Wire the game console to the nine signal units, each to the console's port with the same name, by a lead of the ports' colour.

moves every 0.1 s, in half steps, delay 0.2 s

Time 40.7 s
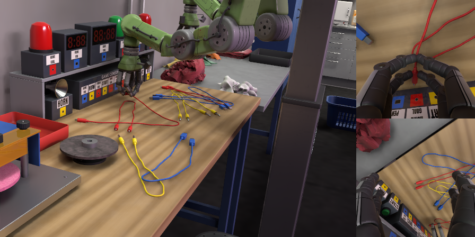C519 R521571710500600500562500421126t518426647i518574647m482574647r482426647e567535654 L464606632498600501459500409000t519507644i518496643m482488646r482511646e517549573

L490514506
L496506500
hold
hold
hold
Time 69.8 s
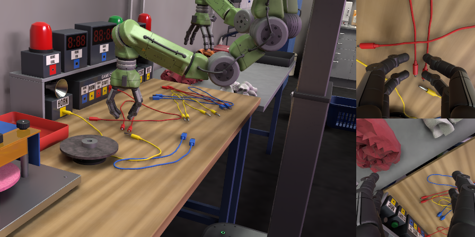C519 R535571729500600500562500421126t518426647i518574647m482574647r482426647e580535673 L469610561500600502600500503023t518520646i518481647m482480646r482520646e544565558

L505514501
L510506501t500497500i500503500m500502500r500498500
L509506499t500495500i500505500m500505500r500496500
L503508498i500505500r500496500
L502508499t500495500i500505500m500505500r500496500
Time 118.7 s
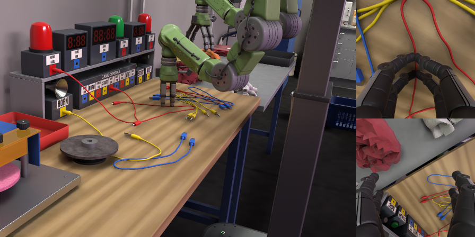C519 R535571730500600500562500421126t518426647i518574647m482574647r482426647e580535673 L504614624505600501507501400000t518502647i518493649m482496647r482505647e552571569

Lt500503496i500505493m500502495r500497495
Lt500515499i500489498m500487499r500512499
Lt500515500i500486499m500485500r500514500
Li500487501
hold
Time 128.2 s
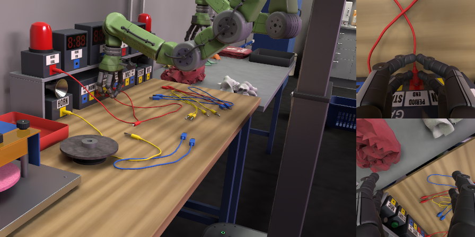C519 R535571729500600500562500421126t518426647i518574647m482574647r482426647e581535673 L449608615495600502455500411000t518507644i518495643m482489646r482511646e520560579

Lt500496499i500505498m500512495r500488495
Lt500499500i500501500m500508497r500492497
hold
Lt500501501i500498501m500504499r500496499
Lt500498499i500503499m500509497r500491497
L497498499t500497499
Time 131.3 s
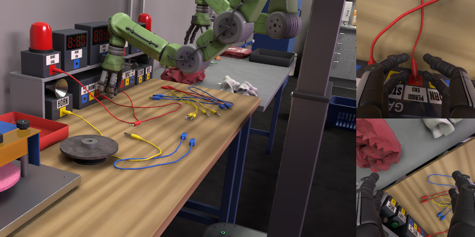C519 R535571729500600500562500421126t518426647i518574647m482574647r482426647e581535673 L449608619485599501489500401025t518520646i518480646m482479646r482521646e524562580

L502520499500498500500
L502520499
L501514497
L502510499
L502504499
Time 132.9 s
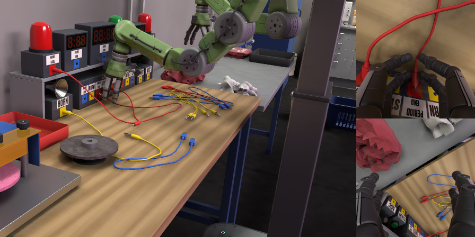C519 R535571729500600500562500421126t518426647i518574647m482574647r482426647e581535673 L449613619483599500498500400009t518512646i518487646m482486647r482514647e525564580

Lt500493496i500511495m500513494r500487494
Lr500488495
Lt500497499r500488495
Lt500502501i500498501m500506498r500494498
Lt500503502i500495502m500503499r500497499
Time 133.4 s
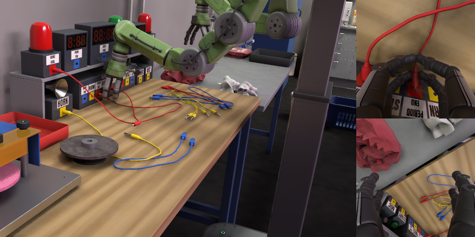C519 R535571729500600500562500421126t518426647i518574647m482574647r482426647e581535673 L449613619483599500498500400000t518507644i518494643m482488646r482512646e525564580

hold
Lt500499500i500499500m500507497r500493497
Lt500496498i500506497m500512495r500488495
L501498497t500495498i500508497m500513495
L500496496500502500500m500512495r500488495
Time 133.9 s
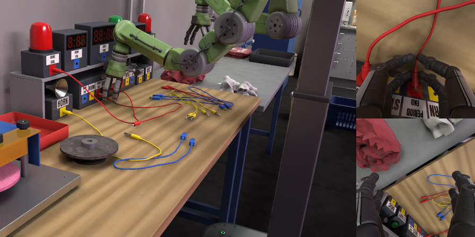C519 R535571729500600500562500421126t518426647i518574647m482574647r482426647e581535673 L449613619483599500498500400000t518507644i518493643m482488646r482512646e525564580

L500492493501510497500t500496499i500505499m500513495r500487495
L499490491500518496500
L501490490500522496500i500505498
L500488488500524496500t500505502i500495503m500500501r500500501
L499488487500524496500t500506503m500501501r500499501
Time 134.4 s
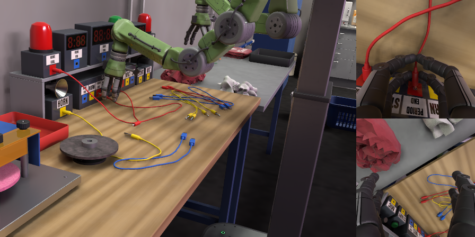C519 R535571729500600500562500421126t518426647i518574647m482574647r482426647e581535673 L449612618486599502486500401000t518506644i518494644m482488646r482512646e524563579

L498486489499524494500t500506503
L498488489499524494500t500504502r500497500
L497490490500520496500t500501500m500503499
L499494494499512498500t500499499m500504498r500496499
hold
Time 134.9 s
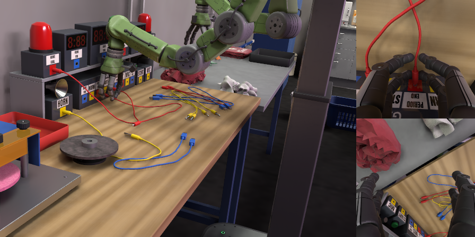C519 R535571729500600500562500421126t518426647i518574647m482574647r482426647e581535673 L449609616492600504465501406008t518513648i518489646m482487648r482513648e521561578

L502500499500500500500r500496498
Lm500505498
Lr500495498
Lt500496500i500504500m500503499r500497499
L499498498t500495500i500505500m500502499r500498499
L496496500t500495500
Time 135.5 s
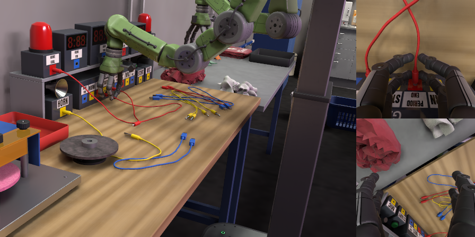C519 R535571729500600500562500421126t518426647i518574647m482574647r482426647e581535673 L448609616492600503464500407006t518511647i518489646m482487647r482512647e521561579

L491496501t500495500i500505500
L489496502t500494499i500506499m500502499
L486494504t500493499i500507499
L484494505t500494497i500507497m500505498r500494498
L488496503t499482490i500526486m500524489r500476488
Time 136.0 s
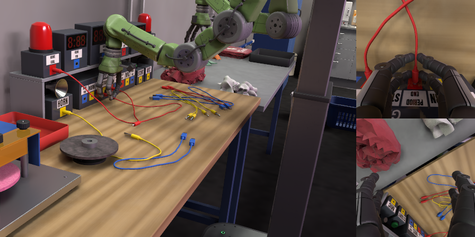C519 R535571729500600500562500421126t518426647i518574647m482574647r482426647e581535673 L447609616492600503464500407001t519508648i518491648m482487647r482513647e519560579

Lt499471481i500540471m500539476r500461475
Lt499467477i500546463m500544468r500455467
Li500544465
L497492499t500471480i500543467m500541471r500458470
L499496498t500484489i500528481m500529483r500472483
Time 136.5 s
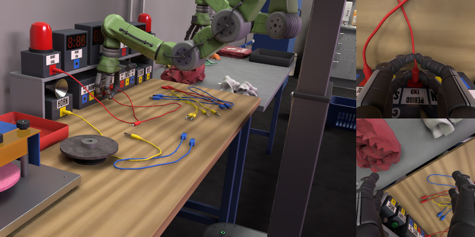C519 R535571729500600500562500421126t518426647i518574647m482574647r482426647e581535673 L446609616493600503464500407000t519503646i518494646m482490646r482510646e518559580

L502498499t500504498i500503495m500506496r500495496
Lt500515501i500487500m500492501r500509501
Lt500515502i500486501m500490501r500511501
Lt500511502m500490501r500511501
L502498496m500494500r500506500
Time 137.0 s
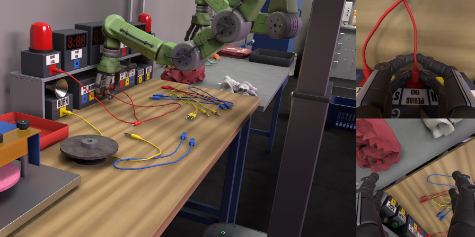C519 R535571729500600500562500421126t518426647i518574647m482574647r482426647e581535673 L446609616492600503464500407005t519512645i518490645m482487646r482513646e519559580

Lm500499500r500501500
L505498497499500498500
L510496497498500497500
L513496495497500495500r500499500
L515496494
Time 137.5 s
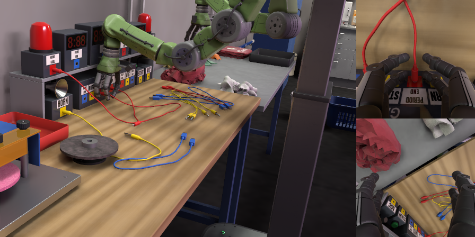C519 R535571729500600500562500421126t518426647i518574647m482574647r482426647e581535673 L447609616493600503464500407022t519519647i518481647m482480647r482520647e519559580

L511496496t500496500i500504500m500504500r500496500
L507496496t500495500i500505500m500505500r500495500
L505496497t500495500i500505500m500505500r500495500
Lt500495500i500506500m500505500r500495500
Lt500498499i500502499m500502499r500498499
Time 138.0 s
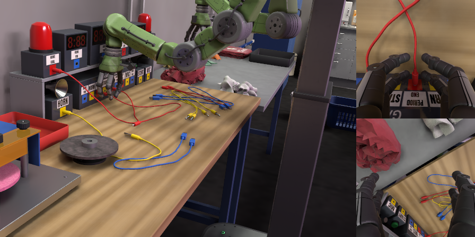C519 R535571729500600500562500421126t518426647i518574647m482574647r482426647e581535673 L449608615495600502464500407014t519515647i518485647m482484647r482516647e520560579

Lt500488494i500518492m500518492r500482492
Lt500476487i500534480m500534480r500466480
Lt500468480i500543467m500545467r500455467
L502500499t499468477i500543463m500547462r500453462
Lt500470479i500542466m500545465r500455465
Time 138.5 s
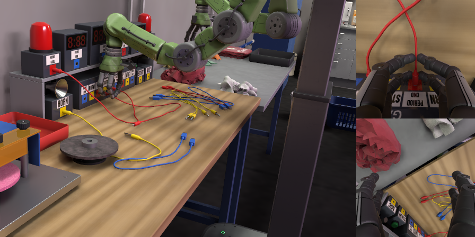C519 R535571729500600500562500421126t518426647i518574647m482574647r482426647e581535673 L449608615495600502464500407000t519508644i518493644m482489645r482511645e520560579

Lt500469478i500543464m500546463r500454463
L499500498t500469477i500544463m500546462r500453462
L496500500
L491498501
L486496504
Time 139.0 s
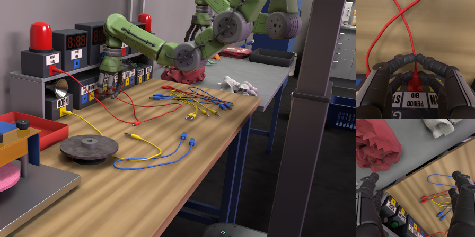C519 R535571729500600500562500421126t518426647i518574647m482574647r482426647e581535673 L449609615495600502464500407000t519507644i518493644m482490645r482511645e520560579

L481496504
L481494504
L486494504
L488494503
hold
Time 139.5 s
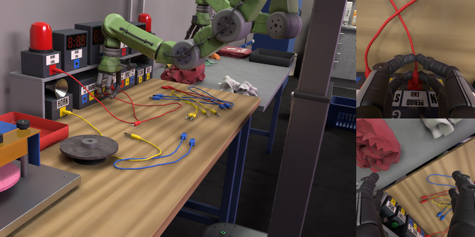C519 R535571729500600500562500421126t518426647i518574647m482574647r482426647e580535673 L448609616496600502464500407000t519507644i518493644m482490645r482511645e518558580

hold
L499496498
L509498495
L509500495
Lt500469478i500543464m500546463r500454463
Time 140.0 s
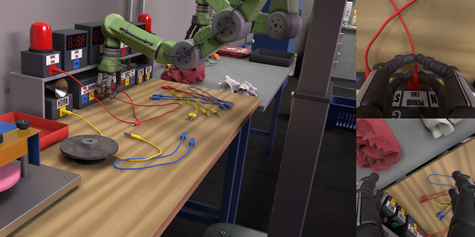C519 R535571729500600500562500421126t518426647i518574647m482574647r482426647e580535673 L448609616495600502464500407000t519507644i518493644m482490645r482511645e519559580

Lt500478486i500534476m500536475r500463475
L503498498t500496498i500510495m500513494r500487494
L505496497t500511502i500490502m500493501r500506501
L509494495t500513503i500487503m500490502r500509502
L507498496t499514503i500485503m500490502r500509502
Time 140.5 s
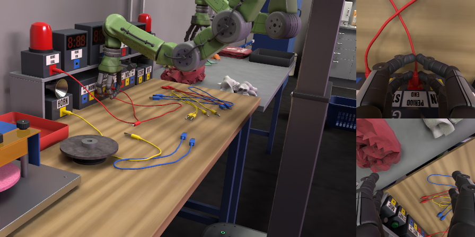C519 R535571729500600500562500421126t518426647i518574647m482574647r482426647e581535673 L448609616495600502464500407000t519508644i518493644m482489645r482512645e519559580

L503502498t500506501i500491501m500493501r500507501
Lt500501500i500498500m500498500r500502500
Lm500501500
L497500499t500499500r500499500
L497498499t500499500m500501500
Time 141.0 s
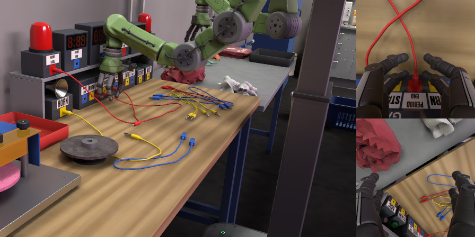C519 R535571729500600500562500421126t518426647i518574647m482574647r482426647e581535673 L449609615495600502464500407025t519521647i518479647m482479647r482521647e520560579

L501496497r500499500
L509490495
L521478492
L533466490502498499500
L559456486502484499500
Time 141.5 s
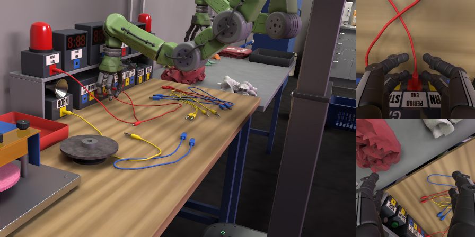C519 R535571729500600500562500421126t518426647i518574647m482574647r482426647e581535673 L450607615495600502464500407023t519520647i518480646m482480647r482520647e521560579

L585450482499468498500
L598454481498452497500
L602464484500440496500
L603476486500434496500
L603482486499434494500
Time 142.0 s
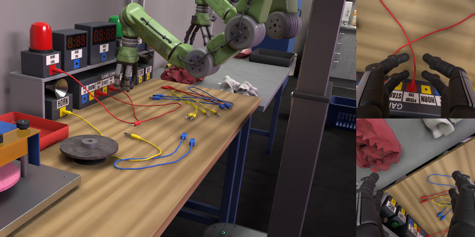C519 R535571729500600500562500421126t518426647i518574647m482574647r482426647e581535673 L472595610495600501496500400023t519520647i518480646m482480647r482520647e536563574

L605488484500434493500
L607496485501434495500
L608504487501434495500
L607510488501436495500
L605518489501436495500
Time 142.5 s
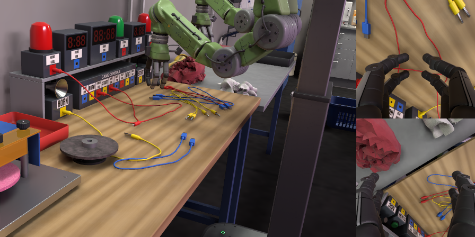C519 R535571729500600500562500421126t518426647i518574647m482574647r482426647e580535673 L497593607498600500549501413023t519520647i518480646m482480647r482520647e557559562

L602528488502436496500e561510443
L593542489502442496500
L578552491502454496500e540524446
L550550494501474497500
L523540496
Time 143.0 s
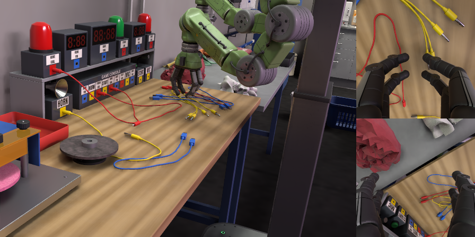C519 R535571729500600500562500421126t518426647i518574647m482574647r482426647e580535673 L523600604500600501588500453023t519520647i518480646m482480647r482520647e572564547

L509522499
hold
hold
hold
L495502499504500500500
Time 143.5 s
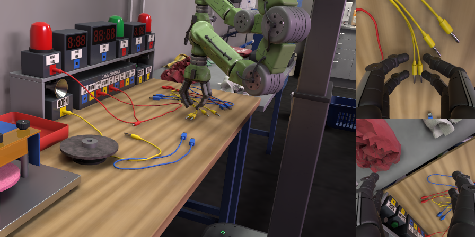C519 R535571729500600500562500421126t518426647i518574647m482574647r482426647e580535673 L528607604501600501591500459023t519520647i518480646m482480647r482520647e573566544

L487506501508500498500
L485510502510500497500
L488514500508502498500
L493514500
L499514498502500499500
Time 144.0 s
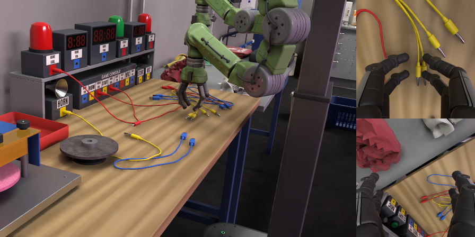C519 R535571729500600500562500421126t518426647i518574647m482574647r482426647e580535673 L525610605503600507591500458023t519520647i518480646m482480647r482520647e574568546

L505512497
L510510494
L514512492
L517516493t500497500i500502500m500503500r500499501
L512518493t500495500i500505500m500505500r500499502
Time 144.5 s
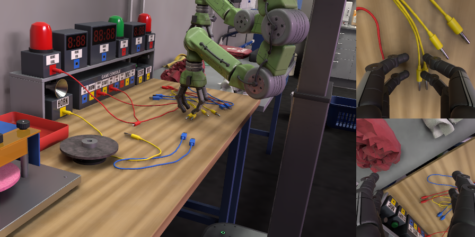C519 R535571729500600500562500421126t518426647i518574647m482574647r482426647e580535673 L526612604504600508591500458023t519520647i518480646m482480647r482515645e575569544

L509520495t500495500m500505500
L505520497t500495500i500505500m500505500r500508505
Lt500496500i500505500m500501500r500513506
L502518496t500498499i500502499m500504498r500509505
Lt500496498i500507497m500510496r500503504
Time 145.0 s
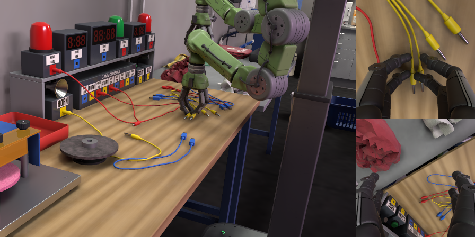C519 R535571729500600500562500421126t518426647i518574647m482574647r482426647e580535673 L527614603503600507591501458011t519513647i518486647m482483647r482504640e576569543

Lr500503504
hold
L502518496i500502499
hold
hold
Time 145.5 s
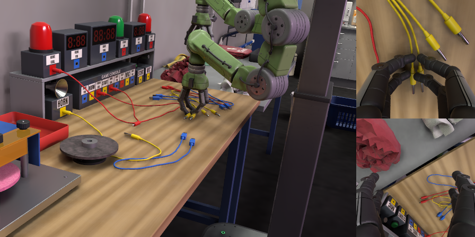C519 R535571729500600500562500421126t518426647i518574647m482574647r482426647e580535673 L527614603503600507591501459000t519509645i518493643m482484646r482504640e576569543

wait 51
L501510497i500499501r500504505
L501504497t500502502i500496503m500500501r500513507
Lt500501501i500498502m500504499r500508505
L503510498t500498499i500503499m500508497r500503503
L505514497
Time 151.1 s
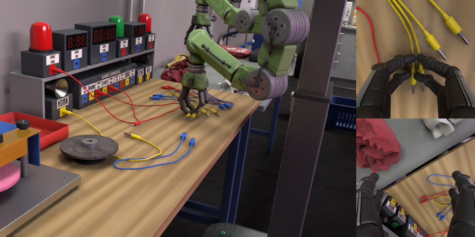C519 R535571729500600500562500421126t518426647i518574647m482574647r482426647e580535673 L527614604503600507591500458003t519510646i518491645m482485647r482505641e576569543

L507516496t500496499i500506498m500509497r500502503
L505518497i500503499
L505520497r500503503
Lt500501500i500499500m500506498r500506504
Lt500501500m500505499
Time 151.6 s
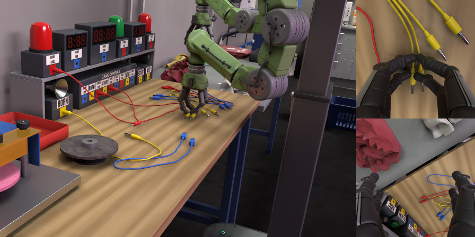C519 R535571729500600500562500421126t518426647i518574647m482574647r482426647e580535673 L527614604503600508591501458000t519507645i518494644m482485646r482505642e576569543

hold
Lt500497499i500503499m500508498r500501502
hold
Lm500509498
Lt500501500i500499500m500505499r500504503
hold
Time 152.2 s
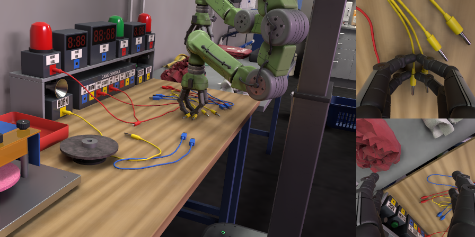C519 R535571729500600500562500421126t518426647i518574647m482574647r482426647e580535673 L527615604503600508591501458000t519508645i518494644m482485646r482505642e576569543

hold
Lt500498499i500504499m500509498r500501502
Li500504499
hold
hold
Lt500500501i500499500m500505499r500505503
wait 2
Lt500497499i500503499m500509498r500501502
Lt500496498i500505498m500511497r500499501
Lt500495498i500507498m500513497r500498501
Lt500495498i500507497m500514496r500497500
Lt500494497i500508496m500515495r500495499
L506516494i500509496m500516494
Lt500501500i500500501m500506499r500503503
Li500498501r500504503
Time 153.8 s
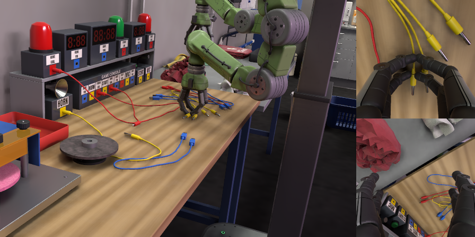C519 R535571729500600500562500421126t518426647i518574647m482574647r482426647e580535673 L527615604503600508591501458000t519507645i518494644m482485646r482505642e576569543

Lt500501500
Lt500498499i500502499m500509498r500501502
Lt500493497i500510495m500516494r500495499
Lt500490495i500514493m500520492r500491497
Lt500491496
Lt500498499i500503499m500511497r500499501
Lt500502501i500498501m500506499r500504503
hold
Lt500501500
Lt500498499i500502499m500509498r500501502
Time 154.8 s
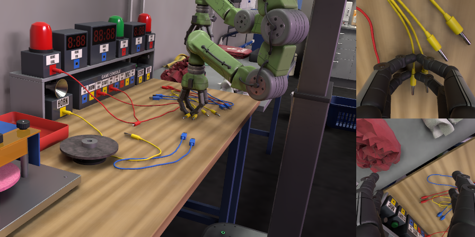C519 R535571729500600500562500421126t518426647i518574647m482574647r482426647e580535673 L527615604503600508591501458000t519507645i518494644m482485646r482505642e576569543

Lt500493496i500509495m500516494r500495499
Lt500490495i500513493m500520492r500491497
Lt500494497i500509496m500516494r500495499
Lt500502501i500498501m500506499r500504503
hold
hold
Lt500498499i500502499m500509497r500501502
Lt500493497i500509496m500516494r500495499
Lt500490496i500513494m500520492r500491497
Lt500494497i500509496m500516494r500495499
Lt500502501i500498501m500506499r500504503
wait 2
Lt500498499i500502499m500509497r500501502
Lt500493497i500509496m500516494r500495499
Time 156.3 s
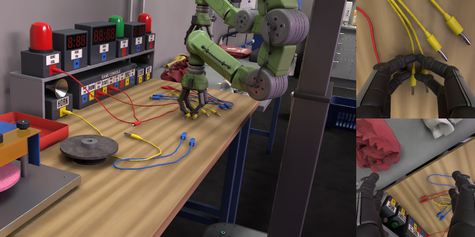C519 R535571729500600500562500421126t518426647i518574647m482574647r482426647e580535673 L527615604503600508591501458000t519507645i518493645m482485646r482505642e576569543

Lt500491495i500513493m500520492r500491497
Lt500494497i500509496m500516494r500495499
Lt500502501i500498501m500506499r500504503
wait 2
Lt500498499i500503499m500510497r500500502
L504510495t500493496i500510495m500517494r500494499
L502502496t500491495i500513493m500520492r500491497
L501498497t500493497i500510495m500518493r500493498
Lt500502500i500499499m500508497r500501500
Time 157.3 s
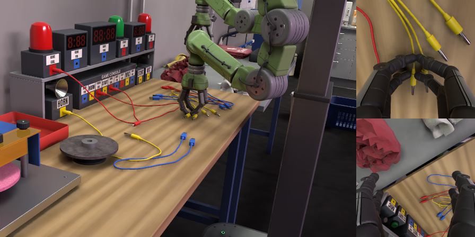C519 R535571729500600500562500421126t518426647i518574647m482574647r482426647e580535673 L527614604503600508591500458000t519506644i518495644m482486646r482506643e576569543

Lt500511502i500488502m500496500r500509502
Lt500514502i500484503m500492501r500512502
Li500487503m500491502r500512503
Lr500511503
Lm500498501r500508502
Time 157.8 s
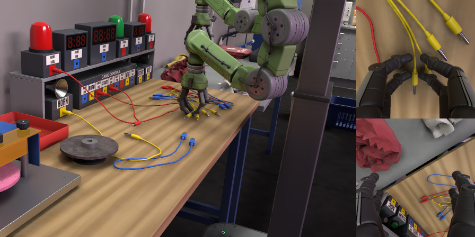C519 R535571729500600500562500421126t518426647i518574647m482574647r482426647e580535673 L527614604504600508591500458021t519519646i518482646m482482646r482516646e576569543

Lr500503500
Lr500499499
L502498499t500499500i500501500r500497499
L502492499
L502484499
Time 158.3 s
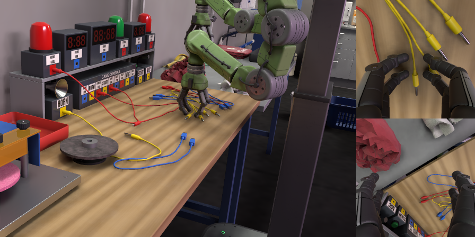C519 R535571729500600500562500421126t518426647i518574647m482574647r482426647e580535673 L527614604504600508591500458025t519520646i518480647m482480647r482521647e576569543

L502474499498500501500
L502466499495500503500
L502470499
L502484499
hold
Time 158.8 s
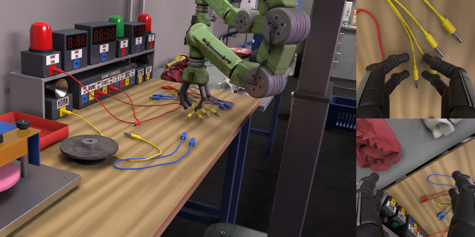C519 R535571729500600500562500421126t518426647i518574647m482574647r482426647e580535673 L527607604502600506591500458023t519520646i518481647m482480647r482520646e574567544

hold
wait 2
L500506496500498500500
L499512491502496499500
L500518488502496499500
L498522489502496499500t500498500i500503500m500504499r500498500
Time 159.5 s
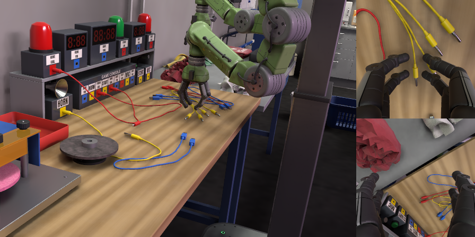C519 R535571729500600500562500421126t518426647i518574647m482574647r482426647e580535673 L527608603503600506591500460023t519520646i518481647m482480647r482520646e575567544

L499524491503496501500t500496500i500505500m500506499r500495500
L501524495503498501500t500496500
L501522497t500496500i500505500m500505500r500495500
L502520499t500496500i500504500m500504500r500495500
L502512499t500496500r500496500
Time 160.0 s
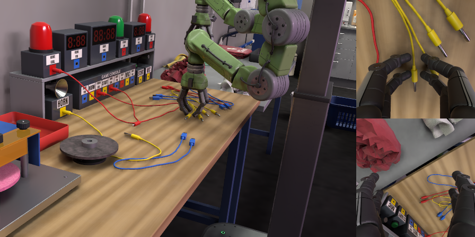C519 R535571729500600500562500421126t518426647i518574647m482574647r482426647e580535673 L526615602503600508592500462013t519515646i518486647m482487646r482515646e577569543

L501514497t500497499i500504498m500504499r500495499
Lt500493497i500511495m500511496r500489496
Lt500489495i500516492m500517493r500483493
Lt500489495i500515493m500518492r500483493
L502512496t500493497i500510496m500517493
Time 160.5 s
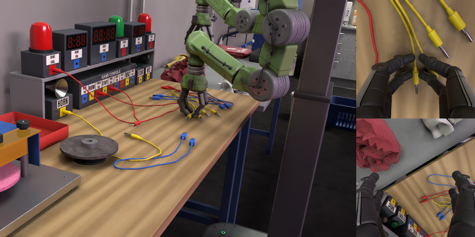C519 R535571729500600500562500421126t518426647i518574647m482574647r482426647e580535673 L526615602502600508592501462000t519508644i518495643m482489645r482512645e577569543

hold
Lm500516494
hold
hold
hold
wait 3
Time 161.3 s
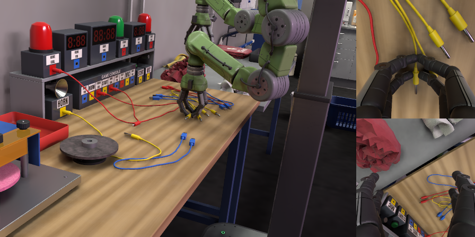C519 R535571729500600500562500421126t518426647i518574647m482574647r482426647e580535673 L526615602502600507592501462000t519508644i518496643m482489645r482512645e577569543

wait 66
L499492498
L493470500501504497500
L469448507500520500500t500493497i500510495m500517493r500483493
L448442514500540500500
L433452521498556501500
L425466523498566501500
